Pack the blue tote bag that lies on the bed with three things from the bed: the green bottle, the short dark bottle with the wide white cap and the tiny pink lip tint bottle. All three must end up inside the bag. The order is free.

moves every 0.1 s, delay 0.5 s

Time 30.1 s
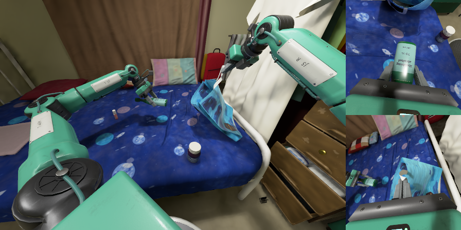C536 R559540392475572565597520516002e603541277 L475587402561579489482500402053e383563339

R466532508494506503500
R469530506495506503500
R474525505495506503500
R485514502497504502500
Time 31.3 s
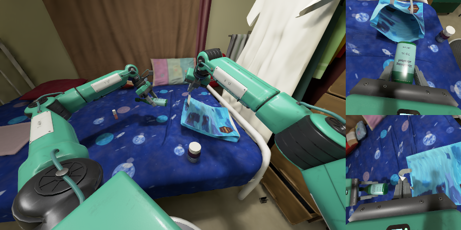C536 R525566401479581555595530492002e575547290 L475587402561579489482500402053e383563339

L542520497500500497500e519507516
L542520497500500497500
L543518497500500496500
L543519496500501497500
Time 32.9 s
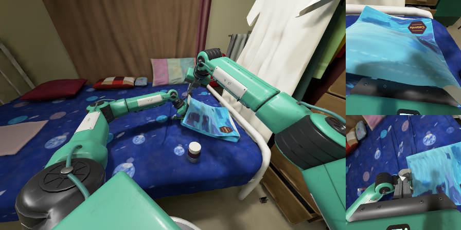C536 R524566401479581555595530492002e575547290 L540616396570570485479500402053e419579361

L511504497
hold
L500499500
hold
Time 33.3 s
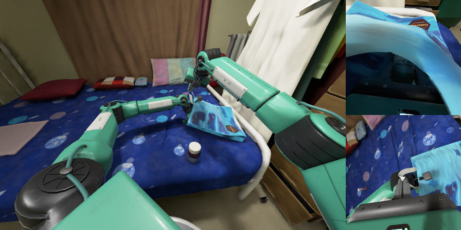C536 R524566401479581555595530492002e574547290 L552621394570570485480500402053e429581363

hold
hold
hold
hold
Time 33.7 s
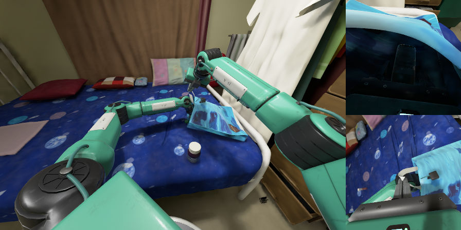C536 R524566401479581555595530492002e574547290 L555623394570570485480500402076e431582364

hold
hold
hold
hold
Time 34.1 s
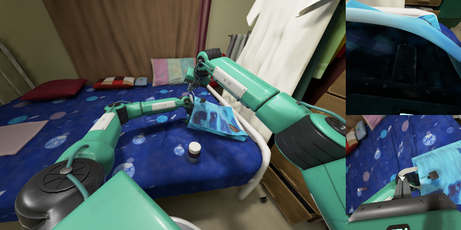C536 R524566401479581555595530492002e574547290 L555623394570570485480500402076e431582364

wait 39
L483492502
L466484505
L452477509
L448476509
L444475510
L444475508
L444473505
L445473498500501501519
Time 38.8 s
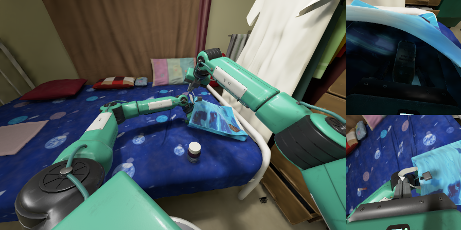C536 R524566401479581555595530492002e574547290 L545619395570570485480500402076e421579362

L450474483501501503500
L458476468501502504500
L468478455501502506500
L475481447501503507500
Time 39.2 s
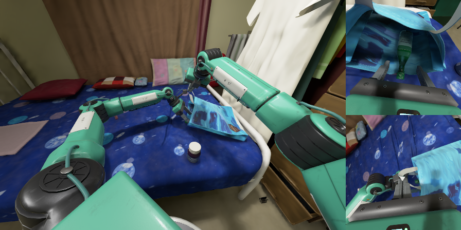C536 R524566401479581555595530492002e575547290 L522609399570570486480500402076e404574354

L484484441502503507500
L492487439502503507500
L503492439502503507500
L513495440502503507500
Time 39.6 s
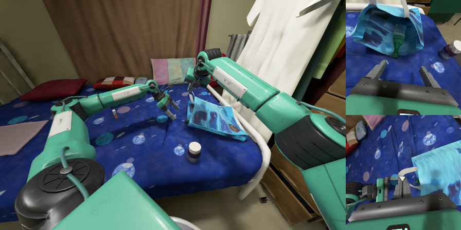C536 R524566401479581555595530492002e575547290 L504600392568572486479500402095e391568347

L520498440501503507500
L526500444501502506500
L536501452501502505500e541508535
L543502463501502504500e552508540
